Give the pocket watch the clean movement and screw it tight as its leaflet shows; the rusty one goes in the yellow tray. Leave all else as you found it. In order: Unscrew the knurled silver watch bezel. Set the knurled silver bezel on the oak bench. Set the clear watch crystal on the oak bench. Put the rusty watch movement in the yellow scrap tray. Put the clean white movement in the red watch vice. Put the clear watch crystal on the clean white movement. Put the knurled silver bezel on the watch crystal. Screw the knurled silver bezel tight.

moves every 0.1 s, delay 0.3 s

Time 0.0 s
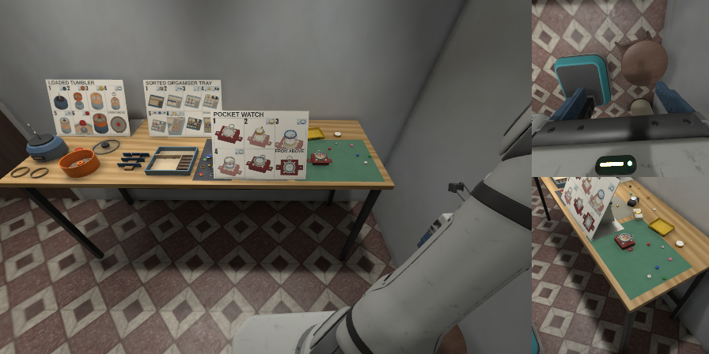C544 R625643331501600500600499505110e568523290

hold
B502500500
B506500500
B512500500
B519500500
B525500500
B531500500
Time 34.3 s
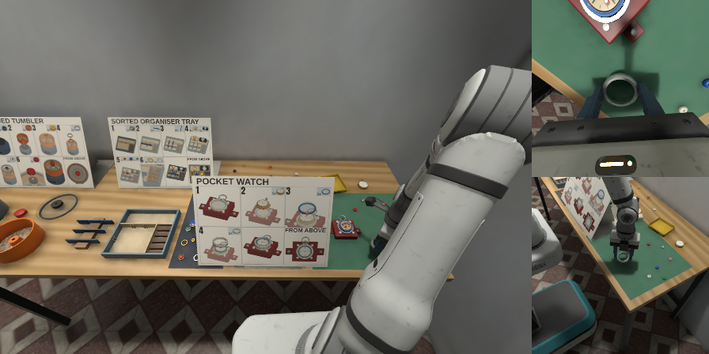C544 R597672347500600500564500577055e570532312

R500503500
hold
hold
hold
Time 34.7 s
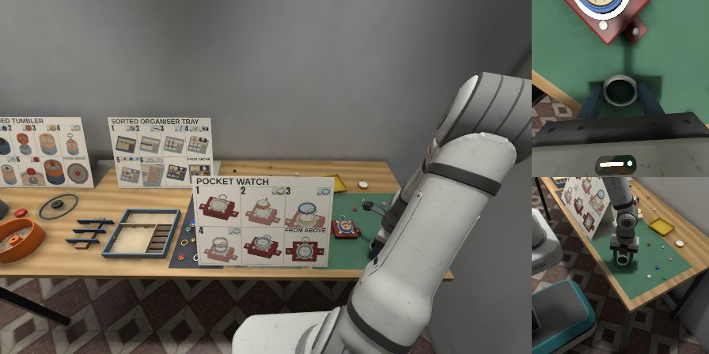C544 R597676347500600500564500577055e571534314

R500501500
hold
R500501500
hold
hold
R500501500500500500511
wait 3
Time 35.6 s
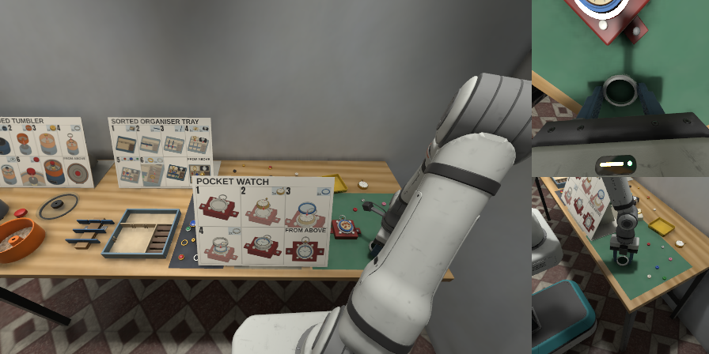C544 R597676347500600500564500577055e571534314

hold
hold
R500493500
R500482500
R498470501500502500500
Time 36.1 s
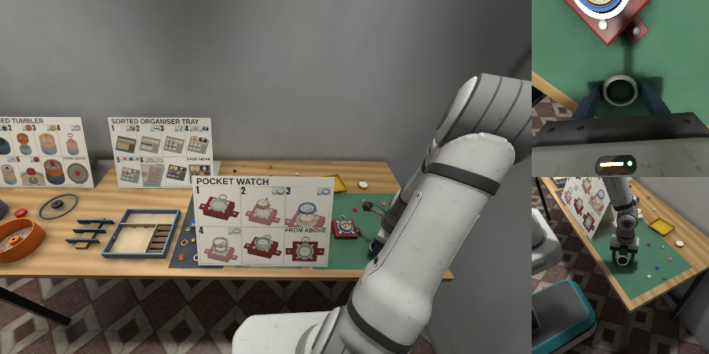C544 R597676347500600500564500577066e572534314

R495462503500505500500
R485468511500515500496
R471483522500531500500
R460496530500542500495
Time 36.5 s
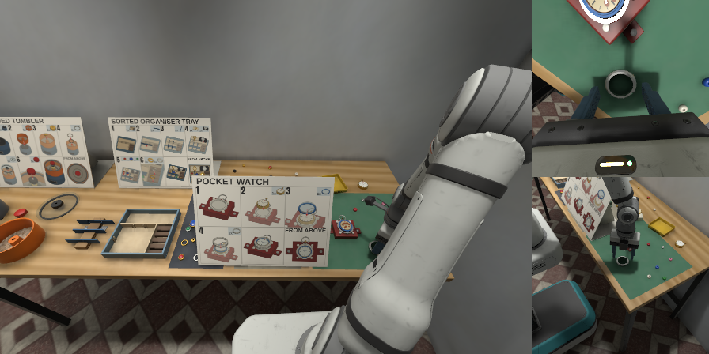C544 R596665348500600500566500575066e566528307

R456500534500547500500
R460504529500542500500
R470513522500532500500
R482518514500520500500
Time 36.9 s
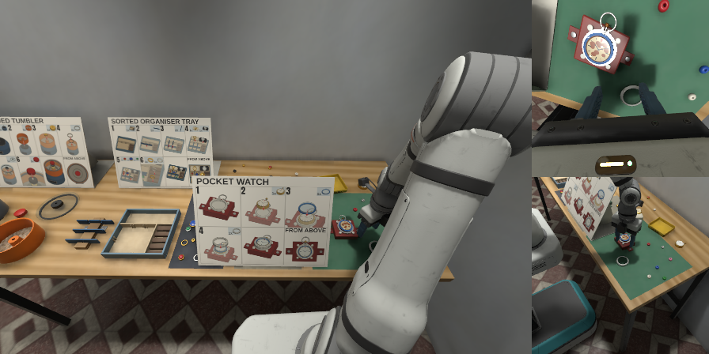C544 R581661359500600500595500531057e557527310

R492516507
R498510501
R500505499
hold
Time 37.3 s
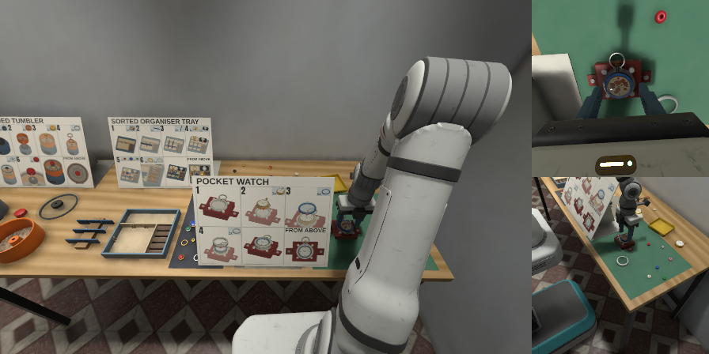C544 R572667366501600500600499499057e554530317

hold
hold
R500500500500500500485
hold
hold
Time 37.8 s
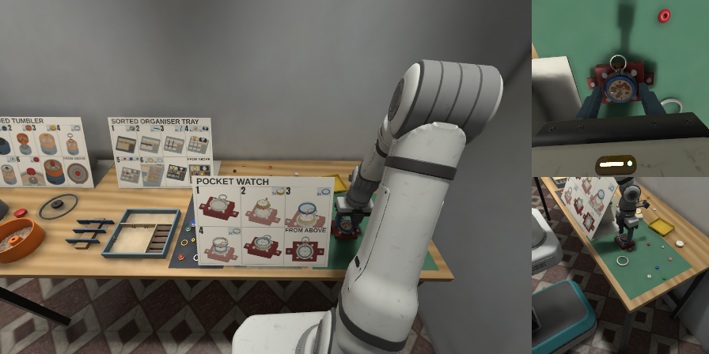C544 R572668366500600500600500500057e555531318

hold
hold
hold
R501493500500500500496
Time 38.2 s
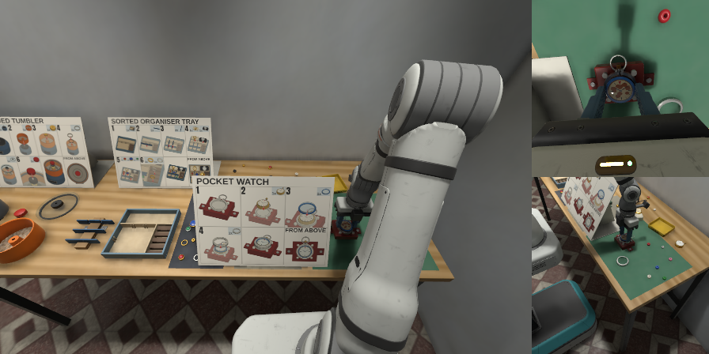C544 R572668366500600500600500499046e555531318

R502482500
R516478503
R538485506
R556494510
R563499512
R555506510
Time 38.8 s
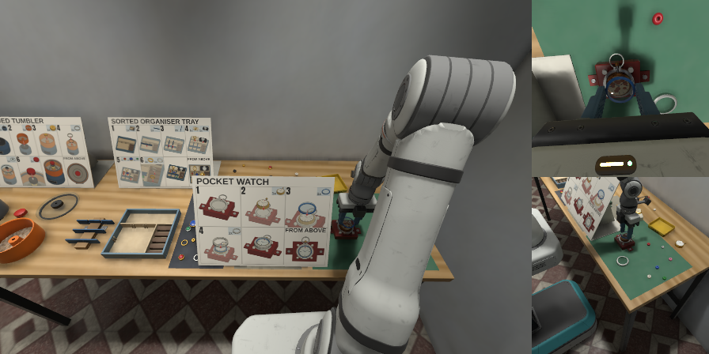C543 R577661367500600500600500500046e557529314

R540518506
R522528504
R508533502
R501529501
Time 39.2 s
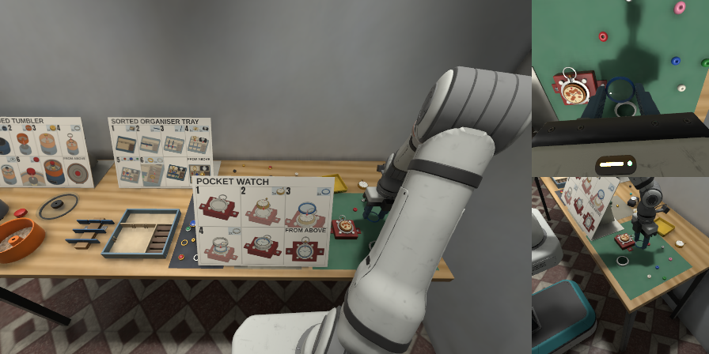C544 R600663370500600500600500499046e568536318

R500521500
R500512499
hold
hold
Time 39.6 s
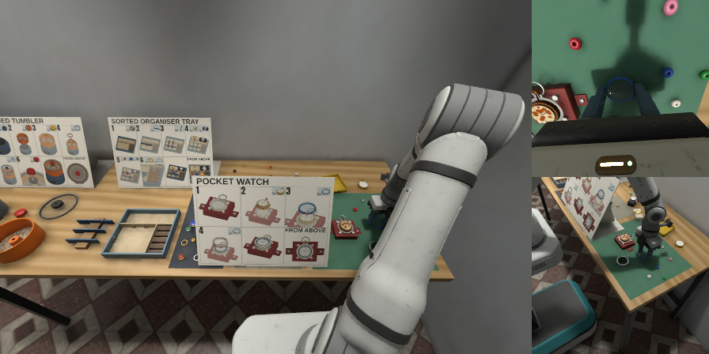C544 R604675371500600500600500499046e573542324

hold
R500500500500500501510
R500500500500500501508
R500500500
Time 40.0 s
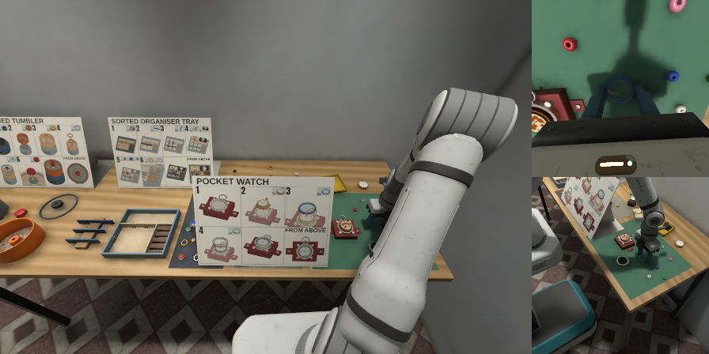C544 R604677371500600500600500499046e574543325

hold
R500498500
R500489500
R499478500
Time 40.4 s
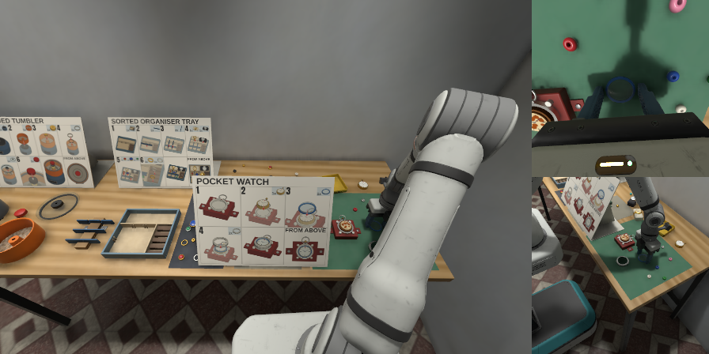C544 R604677371500600500600500500054e574543325

R497468500
R491465499
R472475495
R452489491500500500497
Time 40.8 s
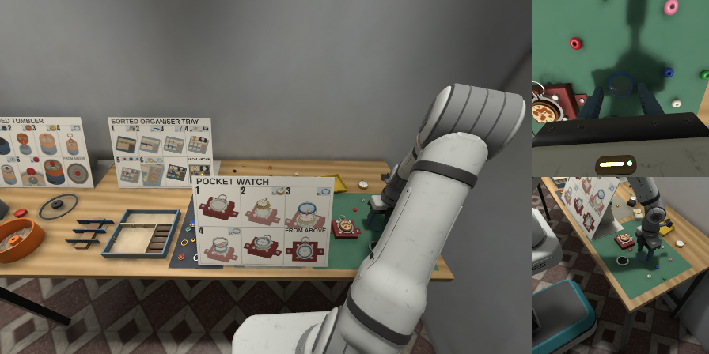C544 R603669371500600500600500499054e571539321

R440498489
R441501490
R454507492
R470514494
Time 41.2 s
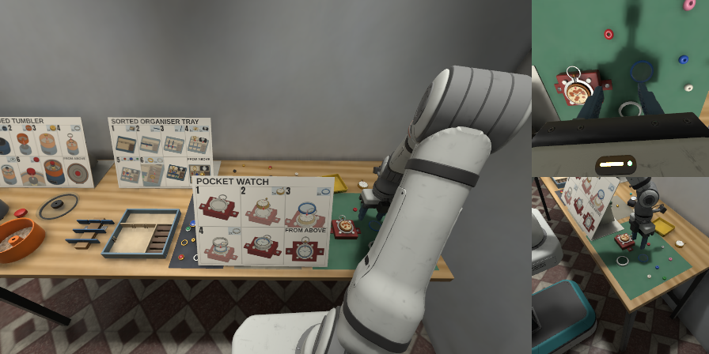C544 R586662368500600500600500499051e560531316

R486516497
R495513499
R500507500
hold
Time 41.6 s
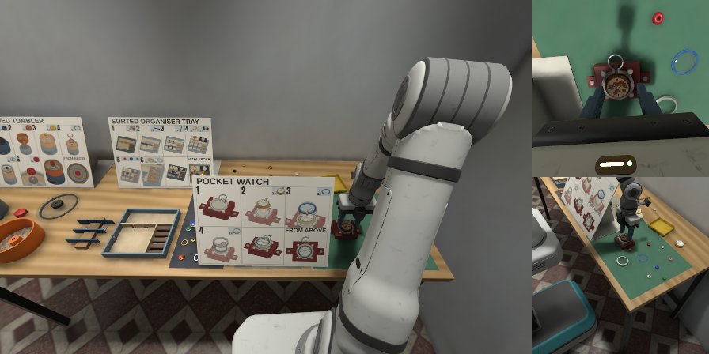C544 R572667366500600500600500499051e554531317

hold
hold
R500500500500500500485
hold
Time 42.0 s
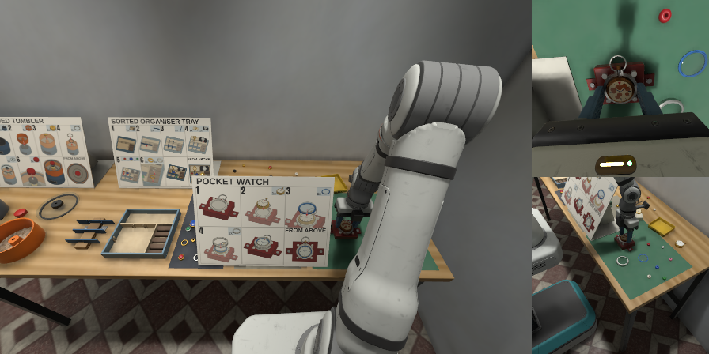C544 R572669366500600500600500499051e555532319

hold
hold
hold
hold
R500494500500500500490
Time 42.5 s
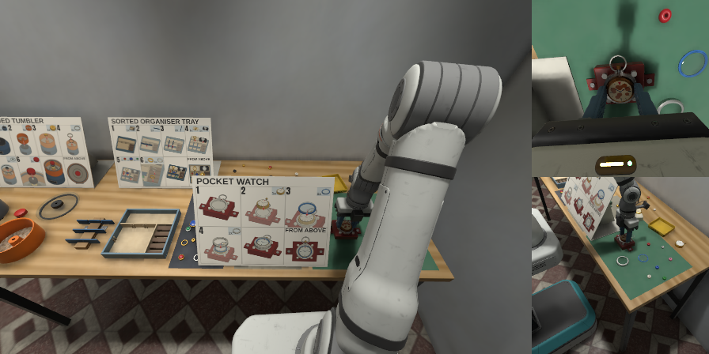C544 R572669366500600500600500499042e555532319

R500484500
R500477508
R501477523500498500500
R501484541499496500500
R501493554499494500500
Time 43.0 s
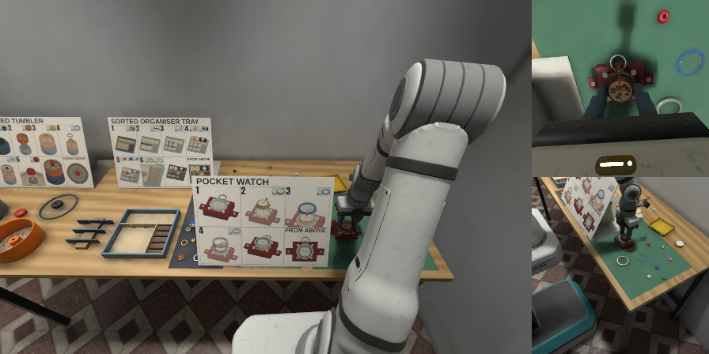C544 R572665366500600500600500499042e554529315

R501499561500494500500
R501500562501494500500
R501500562501494500500
R502500562501494500500
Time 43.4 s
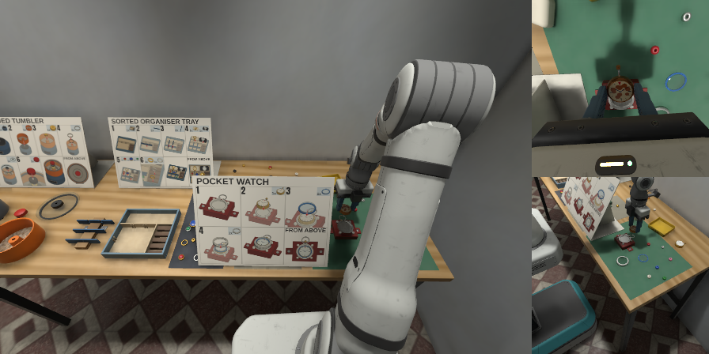C544 R573659384500600499600500506042e553535324

R502502560501494500500
R501505556501494500500
R501510541501496500500
R500516521
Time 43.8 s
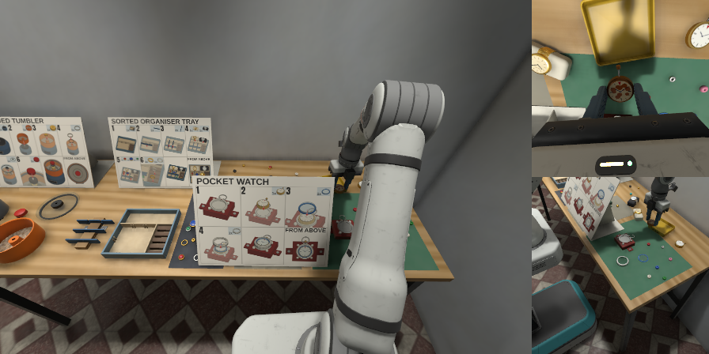C544 R573659409500600499599500514042e554548338

R500515505
R500508500
hold
hold
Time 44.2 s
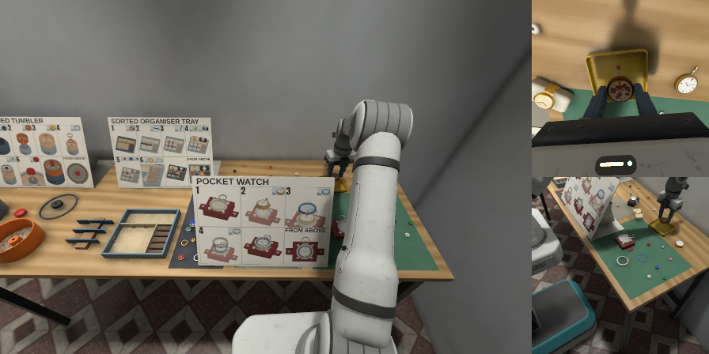C544 R574664423500600500598500519042e555558346

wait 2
R499506496
R498512493
R498517494
R500517498
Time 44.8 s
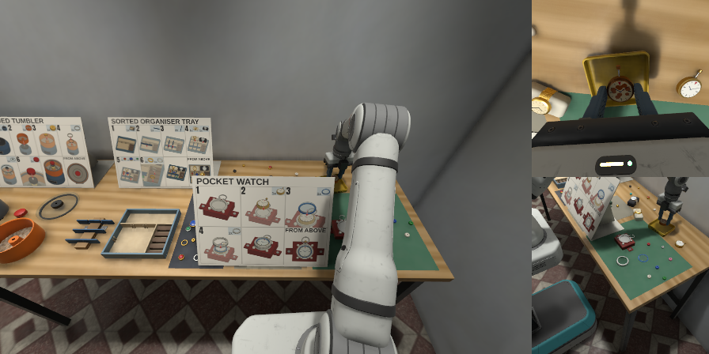C544 R574665423500600500598500519042e555558346

R500515499
R500510500
R500505500
hold
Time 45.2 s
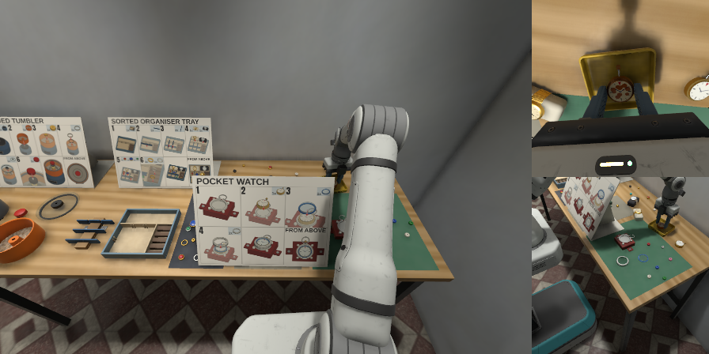C544 R573672422500600500598500519042e555560348

hold
R500500500
hold
hold
hold
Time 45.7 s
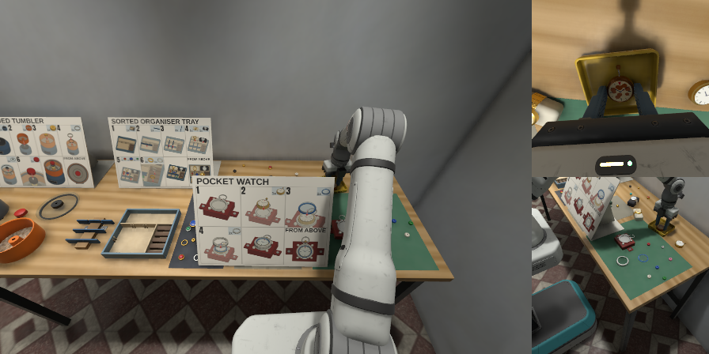C544 R573674422500600500598500519042e555561348

R500500500500500500510
hold
hold
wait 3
R500496500
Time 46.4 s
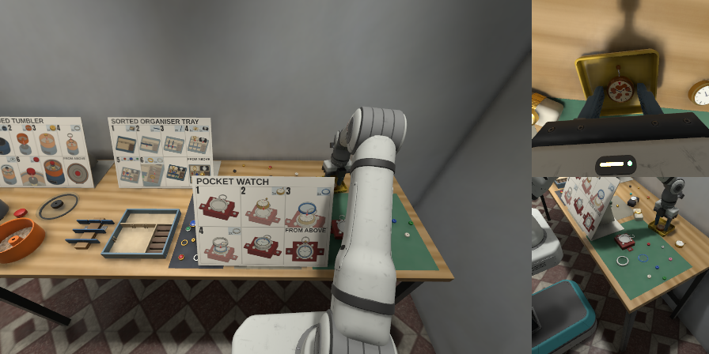C544 R573674422500600500598500519052e555561348

R500488500
R501478499
R505469499500501500500
R515470500500505500503
R535482502500513500500
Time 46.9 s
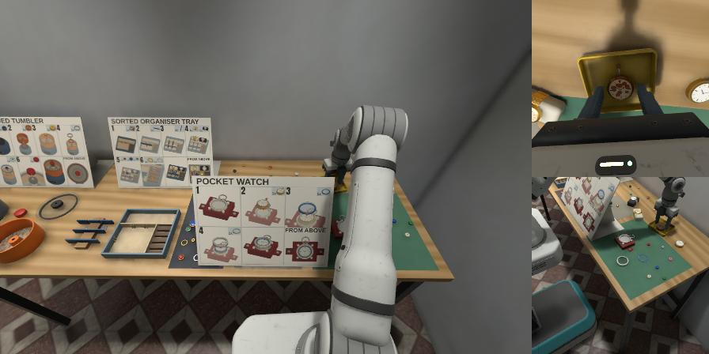C544 R573669422500600500598500519052e555558347

R551494503500519500506
R559500503499521500500
R556502502500521500500
R550506502500519500500
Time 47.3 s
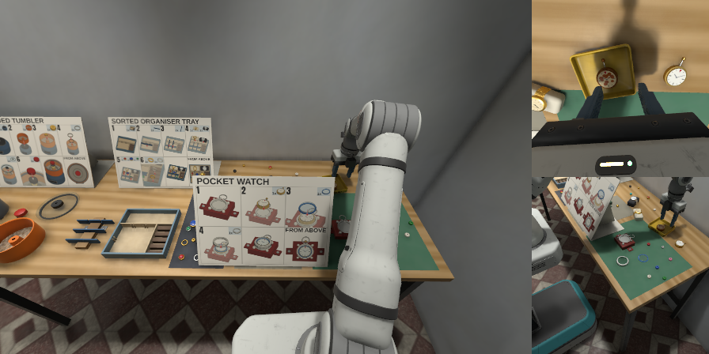C544 R586661422500600500600500503058e561558344

R539511502500515499500
R521516501500508499500
R507516500
R500509500
